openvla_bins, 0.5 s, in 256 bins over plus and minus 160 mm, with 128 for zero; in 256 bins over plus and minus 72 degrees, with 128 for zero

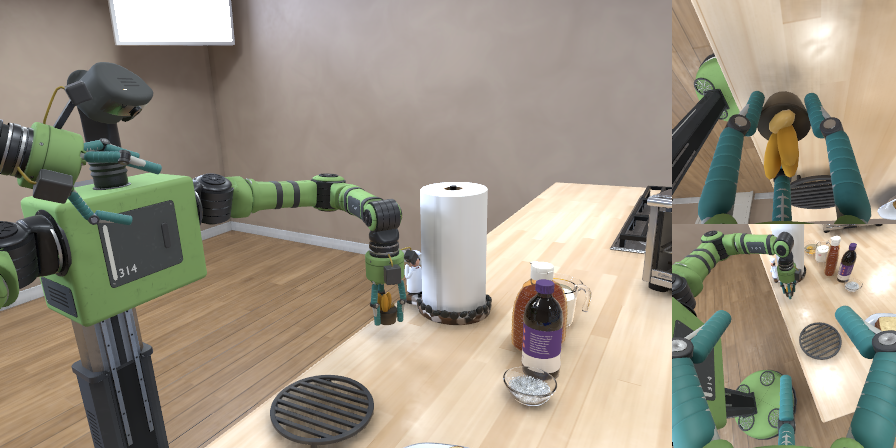R -277 -59 687, 73 19 65, 68 -24 -69, 102. L 113 202 1062, 6 96 27, 95 3 -32, 46. Camera 545, -7 -96 -28

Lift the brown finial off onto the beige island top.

130 149 134 128 128 128 255 130 149 134 128 128 128 63
